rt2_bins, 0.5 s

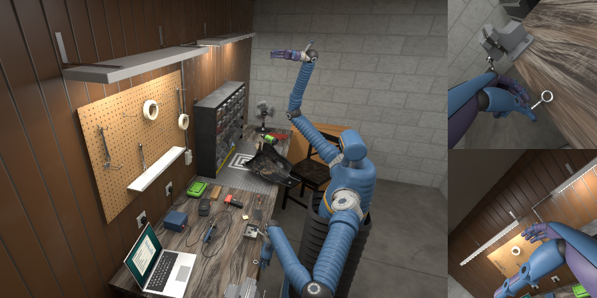R 491 -194 1114, 35 94 -5, 93 -34 11, 116, tips 15 -27 139, 23 111 142, 6 111 142, -11 112 137. L 403 402 27, 3 -16 -99, 0 -99 16, 27, tips 15 -20 144, 24 -62 142, 6 -63 142, -9 -32 70. Camera 300 1476 1331, 28 -84 -46, -95 -32 1

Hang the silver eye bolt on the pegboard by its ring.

0 128 128 128 128 128 128 0 128 128 128 128 128 128 128 128 128 128 128 128 128 126 114 128 128 127 196 128 128 128 128 128 128 128 128 128 128 128 128
